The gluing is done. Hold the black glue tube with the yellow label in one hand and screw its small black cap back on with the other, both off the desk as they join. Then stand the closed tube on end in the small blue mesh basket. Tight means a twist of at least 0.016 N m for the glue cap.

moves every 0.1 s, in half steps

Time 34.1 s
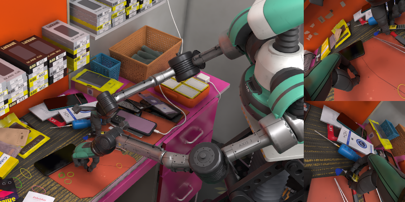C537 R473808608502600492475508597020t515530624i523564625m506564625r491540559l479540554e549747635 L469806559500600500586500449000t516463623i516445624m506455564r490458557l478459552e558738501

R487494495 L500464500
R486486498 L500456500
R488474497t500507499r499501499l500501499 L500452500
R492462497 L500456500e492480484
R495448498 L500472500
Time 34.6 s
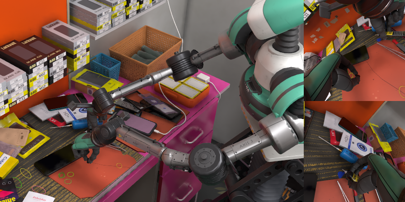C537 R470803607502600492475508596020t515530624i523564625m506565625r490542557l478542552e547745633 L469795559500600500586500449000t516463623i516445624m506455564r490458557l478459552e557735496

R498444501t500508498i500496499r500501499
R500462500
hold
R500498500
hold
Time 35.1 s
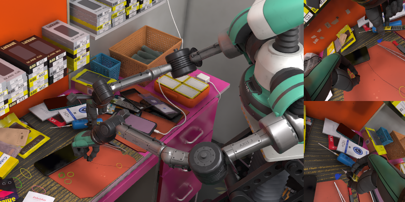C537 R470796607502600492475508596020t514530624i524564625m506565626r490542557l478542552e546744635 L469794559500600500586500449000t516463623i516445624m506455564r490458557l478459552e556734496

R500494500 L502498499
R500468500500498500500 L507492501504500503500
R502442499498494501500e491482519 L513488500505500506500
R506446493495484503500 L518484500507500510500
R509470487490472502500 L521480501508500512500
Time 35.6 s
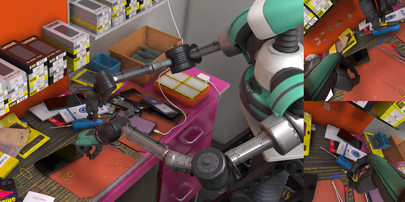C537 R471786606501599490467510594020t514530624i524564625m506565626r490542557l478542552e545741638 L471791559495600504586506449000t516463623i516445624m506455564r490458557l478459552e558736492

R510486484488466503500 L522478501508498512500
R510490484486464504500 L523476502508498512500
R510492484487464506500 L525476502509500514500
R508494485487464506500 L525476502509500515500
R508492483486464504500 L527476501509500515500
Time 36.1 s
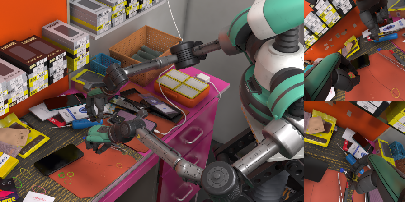C537 R473784601502598479438518577020t514530624i524564625m506565626r490542557l478542552e550743648 L477785560482598511584521451000t516463623i516445624m506455564r490458557l478459552e564739482

R508492483486464504500 L525476502509500514500
R510494484487464506500 L525476502509500514500
R508494485487464506500 L525476502509500514500
R508492485486464504500e515492533 L525476502509500514500
R508492483486464504500 L525476502510500513500
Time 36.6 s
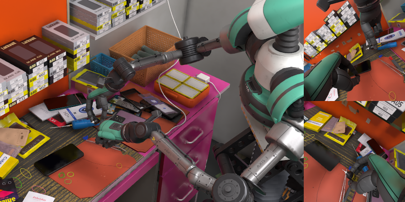C537 R475782596507595469416522550020t514530624i524564625m506565626r490542557l478542552e555743656 L483779561470594519581535453000t516463623i516445624m506455564r490458557l478459552e572742476

R508492483487464506500t502507498 L525476502511500515500
R508494485487464506500 L525476502509498515500
R508492485487464506500 L526476503509500514500
R508492485487464506500 L525476502509500514500
R508494483486464504500 L525478501509500514500
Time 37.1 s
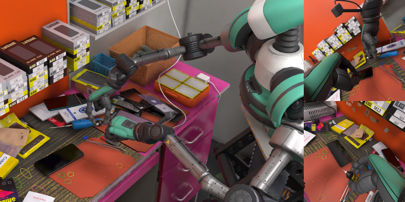C537 R477781592513592462404521518020t515530624i524564625m506565626r490542557l478542552e558742662 L489772561458587526575549457000t516463623i516445624m506455564r490458557l478459552e580747472

R508494483486464504500 L525478502509498515500
R508492483487464506500 L525476502509498515500
R508492483487466506500 L525476502509500515500
R506492484486466504500 L523476502509500514500
R506494484486464504500 L523478502509500514500
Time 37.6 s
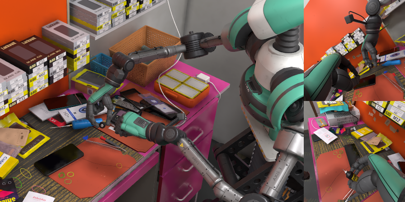C537 R479779587523588458403517484020t515530624i524564625m506565626r490542557l478542552e560741663 L495766562447578533568562462000t516463623i516445624m506455564r490458557l478459552e589752471

R507494481487464506500 L525478502509500514500e532516498
R509494481489464505500 L525478502509500515500e535518499
R507492481489464505500 L523478502511500515500
R508492483487464506500 L521480503510500513500
R508492483487464506500 L518482505508498512500
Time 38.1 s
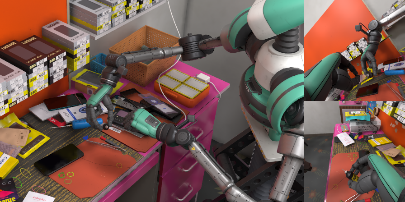C537 R482777582532584457413509452020t515530624i524564625m506565626r490542557l478542552e558742661 L501760563438568539560573468000t516463623i516445624m506455564r490458557l478459552e598757471

R508494483486464504500 L514486507508498512500
R507492481486464504500 L504494509507500510500
R507494481487464506500 L496506511504500509500
R505494482489466505500 L488514512
R506494484491470504500 L484518514
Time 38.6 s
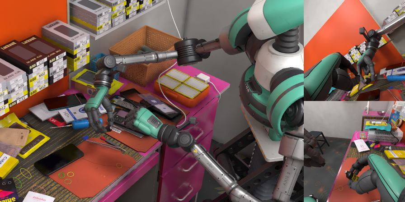C537 R484776578542581460432499427020t515530624i524564625m506565626r490542557l478542552e553743654 L500761566433562541555578471000t516463623i516445624m506455564r490458557l478459552e603762477

R505494487493476503500t500507498 L483516510
R505496491493480503500 L485514509
R505498496496488502500 L486512509
R501498497 L488510508
L494508505
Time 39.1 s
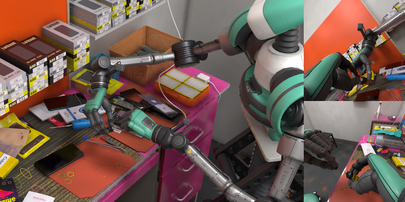C537 R484775576545581462441495419020t515530624i524564625m506565626r490542557l478542552e551743649 L496764568433562541555578471000t516463623i516445624m506455564r490458557l478459552e601764481

L499502503
hold
hold
hold
R500500504499498503500 L498502501515486491500
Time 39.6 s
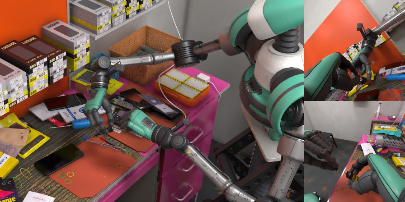C537 R484775576545581462441495419020t515530624i524564625m506565626r490542557l478542552e551743649 L496764568433562541555578472000t516463623i516445624m506455564r490458557l478459552e601764482

R498502510501496506500 L495504503529472482500
R497502512501496506500 L494506505535464477500
R499502512501496506500 L493506503534464478500e547530600
R498502505500498504500 L494508501534464479500e535518588
L494508501536464479500e521510572
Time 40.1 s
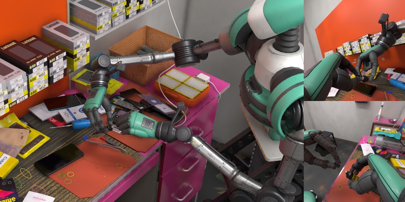C537 R484776578542583464444493417020t515530624i524564625m506565626r490542557l478542552e551743650 L495766569433562540572568515000t516463623i516445624m506455564r490458557l478459552e612772503

L495508503536464479500e507506561
R500498500 L494504505533466480500e496502548
L497502504520478486500e494500529
hold
hold
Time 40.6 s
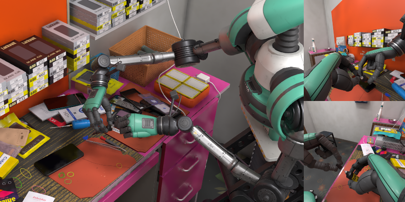C537 R484776578542583464444493417020t515530624i524564625m506565626r490542557l478542552e551743650 L494767570433563539574553541000t516463623i516445624m506455564r490458557l478459552e612773513

hold
hold
L497504504t500493498i501506498e494500496
L494506507t500491497i501508497l500500499e486498493
L490508507i502509497m500500499r500499499e482498491
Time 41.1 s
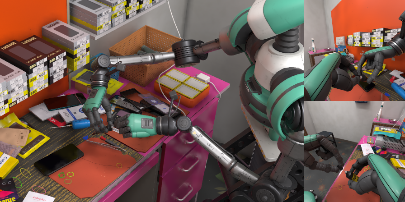C537 R484776578542583464444493417020t515530624i524564625m506565626r490542557l478542552e551743650 L493768571433563539574554541000t515463623i516445624m506455564r490458557l478459551e611773513

L489508505t501491497e481498489
R502500499 L494508505l500499500e483498488
L495504504i501509497e485498487
L496504502e485496487
L498502501e487496486
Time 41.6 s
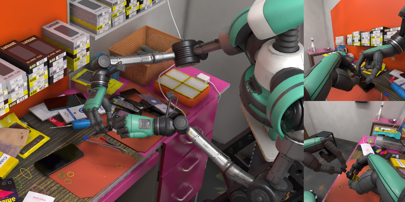C537 R484776578542583464444493418020t515530624i524564625m506564626r490542557l478542552e551743650 L491770571433563539574554541000t515463623i517446625m506455563r490457556l478458551e607772510

Le491498491
hold
hold
hold
L498500501492510506500t503491497e486494471
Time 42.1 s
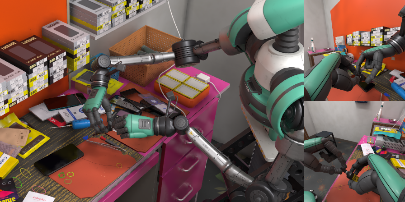C537 R484776578542583464444493418020t514530624i524564625m506564626r490542557l478542552e551743650 L491770572433563540574554540000t515462623i517446625m506455563r490457556l478458551e606772508

L498500501482520513500
L499500498471530518500
L500500500464536521500
L498500501461538525500e467472425
L498500501461538525500
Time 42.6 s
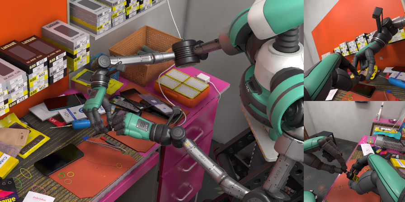C537 R484776578542583464444493418020t514530624i524564625m506564626r490542557l478542552e551743650 L491769572433562540568574500000t516463623i517446625m506455563r490457556l478458551e599768493

L500500500461540525500
Rt503507499i499496499m500495498 L500500500461540525500
L498500501463540524500
R500498500 L499500503462540522500
L499498503460540523500
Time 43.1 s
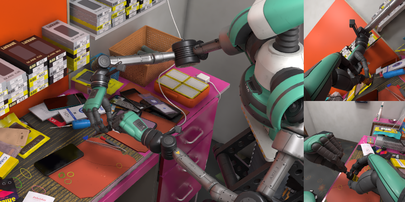C537 R484776578542583464444493417020t514529624i523563625m507564625r490542557l478542552e551743650 L491769572434562542543577453000t516462623i517445625m506455563r490457556l478458551e589756477

L500498500461540525500
L500500500463540524500
L501500502463540524500
L499498503460540523500
L499500503460540523500
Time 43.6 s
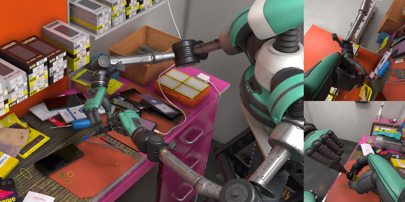C537 R484776578542583464444493417020t515529625i523563625m507564625r490542557l478542552e551743650 L491769572435562543504559420000t516462623i517445625m506455563r490457556l478458551e576740468

L499498503461538525500e458442495
L501500502461538525500
L501500502460540523500
L501498502460540523500
L499498503460538523500
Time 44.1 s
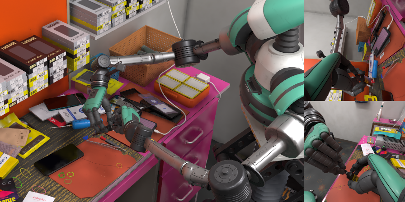C537 R484776578542583464444493417020t515529625i523563625m507564625r490542557l478542552e551743650 L491769572436563543464525410000t516462623i517445625m506455563r490457556l478458551e566726469

L500500504462538522500
L502500504463540524500
L501500502461540525500
L501500502460538523500
Rt502509498m500497499 L501500502460538523500
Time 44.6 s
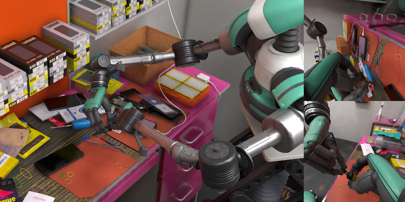C537 R484776578542583464444493417020t515529625i523563625m507564625r490542557l478542552e551743650 L491769572437565543434484427000t516462623i517445625m506455563r490457556l478458551e558715475

L501500502461538525500
L501500502461538525500
L501500502460538523500
L502500504460538523500
L502500504463538524500
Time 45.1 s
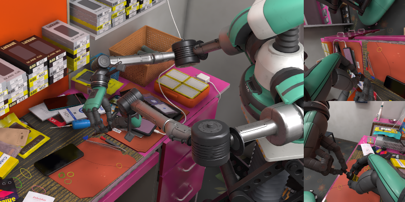C537 R484776578542583464444493417019t515529625i523563625m507564625r490542557l478542552e551743650 L491769572437566542422448465000t516463623i517446625m506455563r490457556l478458551e552705483

L501500502463538524500
L501500502460538523500
L501500502460538523500
L501500502461540525500
L503500501461540525500
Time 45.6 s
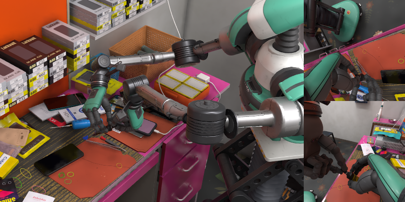C537 R484776578542583464444493417019t515529625i523563625m507564625r490542557l478542552e551743650 L491769573437566541433427514000t516463623i517445625m506455563r490457556l478458551e549696492

L503500501461538525500
L501502502463536524500
L500502500467532520500
L500500500474524515500t500491497
L500500500485514509500
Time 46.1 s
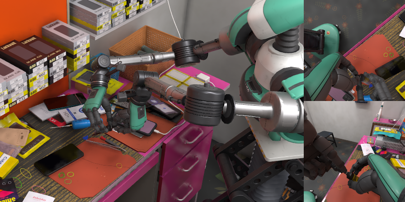C537 R484776578542583464444493417019t515529625i523563625m507564625r490542557l478542552e551743650 L491769572437567539455427552000t516462623i517445625m506455563r490457556l478458551e547689501

hold
hold
Rt502510497m500496498 Lt501494498i501507497
Rt502513496i499495498m499495498 Lt500498499i500502499
Rr500501499l500500499 Lt500501500i500499500
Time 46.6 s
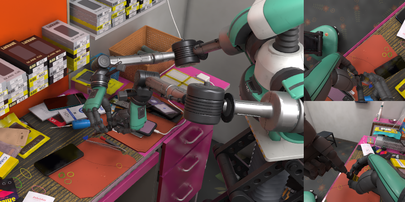C537 R484776578542583464444493417019t515530624i523563625m506564625r490542557l478542552e551743650 L491769572436566539456427553000t515463623i517445625m506455563r490457556l478458551e547689502

Rt502513497i500494499m499493498 Lt500501500i500498500
Ri500494499 Lt500501500i500498500
Lt500501500
Rt502513496 Lt500503500i500498500
Lt500507500i499492500m500501504r500502503l501502502
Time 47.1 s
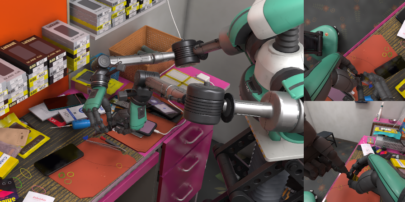C537 R484776578542583464444493417018t515530624i524563626m506564625r490543556l478542551e551743650 L491770573436566539456427553003t515466623i517442625m506455563r490457556l478458551e547689502

Lt500507501i499491501r500501503l500501503
Lm500501508r500502506l501502505
Lm500500505l500501503
Li499499500m500499504r500500504
Lt500501500m500500502r500500502l500500502
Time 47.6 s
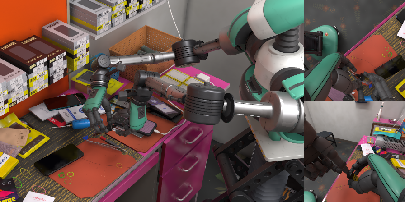C537 R484776578542583464444493417018t515531624i524563626m506564625r490543556l478542551e551743650 L491770573436566539456427553013t515473624i515433625m507456571r490459563l478460556e547689502

Lm500500502r500500502
Lm500500502r500500502
L502498499502498499500m500500502r500500502l500500502
L507494497505494497500r500501501
L513488494512488492500l501500501
L514484491524476484500
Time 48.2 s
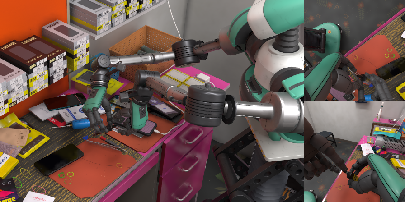C537 R484776578542583464444493417018t515531624i524563626m506564625r490543556l478542551e551743650 L493768572436566539450426545013t515473624i515433625m507457574r490460566l479460559e548689499

L512486492535466477500l501501501
L508490494546454472500
L505494496553448466500
L502496499556444465500
L500496500556444465500
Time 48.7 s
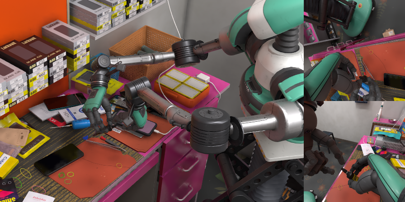C537 R484776578542583464444493418018t515531624i524563626m506564625r490543556l478542551e551743650 L495766571437566541424437484013t515473624i515433625m507457574r490460566l479461560e551697486

L500498500556444465500
L500498500557446466500
L500498500557444466500
L500498500559444466500
L499500498558444464500
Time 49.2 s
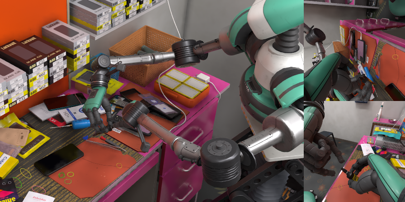C537 R484776578542583464444493418018t515531624i524563626m506564625r490543556l478542551e551743650 L494766571437565543435486425013t515473624i515433625m507457574r490460566l479461560e558711473

L499500498556446465500
L498500501550452470500
L499502503542460476500t500499500i500502500
L494508505530470484500t500496499i501505499l500500499
L488512508519482489500t500499500i500501500
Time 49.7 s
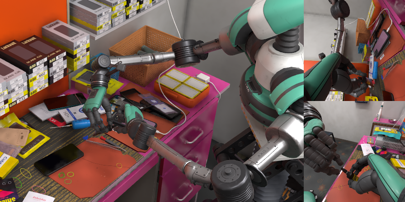C537 R484776578542583464444493417018t515531624i524563626m506564625r490543556l478542551e551743650 L493767571436564543466527410011t515472624i515435625m507457574r490460566l479461560e567724467

Rt500512497i499493498 L486512509509492496500t500497499i500503499
L489512510t500501501i500499501
L494508507i500499500
L496502502500500500500
L500498500
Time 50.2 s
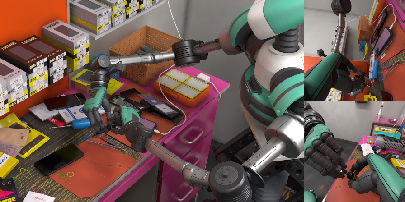C537 R484776578542583464444493417018t514530624i524562625m506564625r490543556l478542551e551743650 L491769573436563544470532410011t515472625i515435625m507456574r490460566l479461559e566727469

hold
hold
hold
L497502499501496506500t500498499i500501500
L495504498501494513500t500494498i500503499
L497504499t500497500i500501500
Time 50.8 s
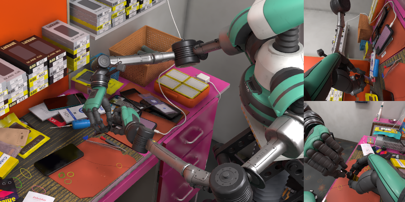C537 R484776578542583464444493417018t514530624i524562625m506564625r490543556l478542551e551743650 L490769572433560542471531410008t515470624i516436625m507456574r490460566l479461559e567729469

L498502501500498504500t500499500
Rt502513496m500494497 Lt500496499i500504499m500500499r500500499l500500499
L500500500t500500501i500500501m499500500r500500501l500500501
Lt499500500i499500500r500499500l500500501
Lt500501501i500499501m500500501r500500501
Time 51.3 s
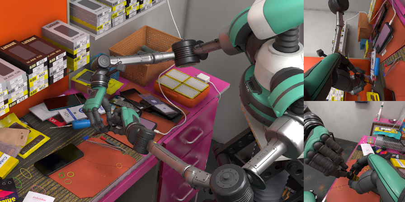C537 R484776578542583464444493417018t514530624i524562626m506564625r490543556l478542551e551743650 L490770572431559542471530409006t515467624i515437625m506456574r490460566l479461560e568729469

Lt500496500i500504500
hold
Lt500495500i501505500
Lt500499500i500502500
Lt501495498i501505498m500500498r500499498l500499498
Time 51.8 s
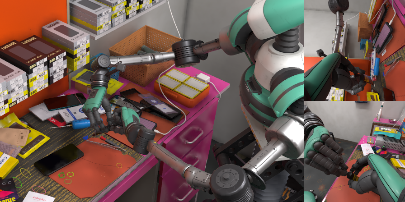C537 R484776578542583464444493417018t514530624i524562625m506564625r490543556l478542551e551743650 L490770572431559542471530409000t515464624i516442626m506456574r490460566l479461560e568729469

Lt500495498m500500497r500500497l501500497
Lt500494498i501505498m500500497r500500497l501500497
Lt500495499m500500497r500500497l501500497
Lm500500497r500500497
Li500504499m500500497l500499498
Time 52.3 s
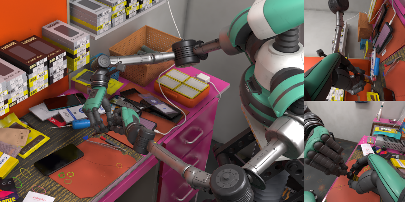C537 R484776578542583464444493417018t514530624i524562625m506564625r490543556l478542551e551743650 L490770572431559542471530409000t515463624i516443625m507456569r490460561l479461555e568729469

Lm500500497r500499498
Lt501493498i501506499l500499499
L500498500492508506500t502489496i502511496m500500497r499499498l500499498
L500498500479518512500t501487495i502513495r499499498
L501498502468528517500t501486495m500500497r500499498l500499498
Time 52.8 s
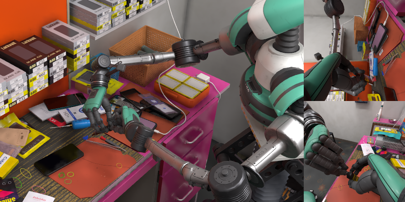C537 R484776578542583464444493417018t514530624i524562625m506564625r490543556l478542551e551743650 L490769572431559542462520410000t515462624i516444625m507456565r490459559l478459553e566727469

L501500502461532521500t501489497i502510497m500499498r500499498l500499498
L501500502459534521500t501494498i501505498m500499498r500499498
L503498501457536522500t501496499i500503499
L502498499458536524500m500500501l500501501
L500500500460536523500r500500501
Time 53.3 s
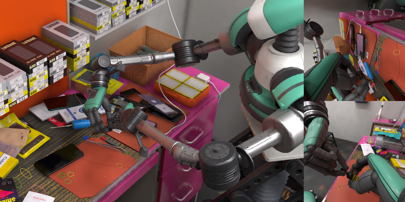C537 R484776578542583464444493417018t515530624i524562626m506563625r490543556l478542551e551743650 L490769573432560542436478427000t515461624i516444625m507455564r490458557l478459552e558715474

L500500500459534521500
L500498500457534522500e472448535
L501498502457534522500
L501498502459536521500
L501500502459536521500
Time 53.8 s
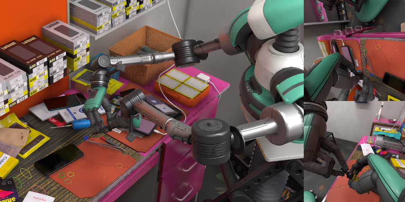C537 R484776578542583464444493418018t515531624i524563626m506563625r490543556l478542551e551743650 L490769573433562541426443464000t515461624i516444625m507455565r490458558l478459552e552703483

L500500500458534524500
Rm500495499 L500500500458534524500
L500498500458536524500
L500498500459534521500
Ri498491497m500494498 L503500501459534521500
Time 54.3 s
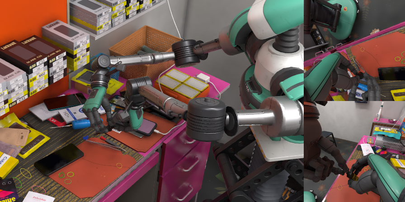C537 R484776578542583464444493418018t516531624i524564626m506564626r490543556l478542551e551743650 L490769573432562539437424512000t515460624i516444625m507455565r490458558l478459552e549694493

L502500499458534524500
L500500500460534523500l501500500
L500500500465530519500t502497499
Rt499511497 L500500500474522515500
L500500500485512509500
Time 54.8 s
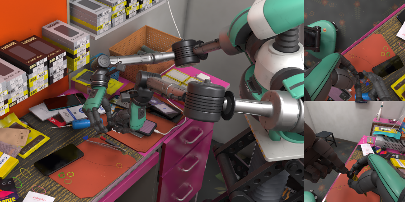C537 R484776578542583464444493418018t516531624i522564626m507563626r490543556l478542551e551743650 L490770573431562538458424549000t516459623i516445625m507455565r490458558l479459552e547688502

Li501505498
L499498498t501496499i501506498
Lt501494498i501507498m500500499r500499499l500499499
Lt501495498i501505498
Lt500499499i500502499r500500499l500501500
Rt498511497i500491497 Lt500501500i500499500m500500501r500501501l500501501
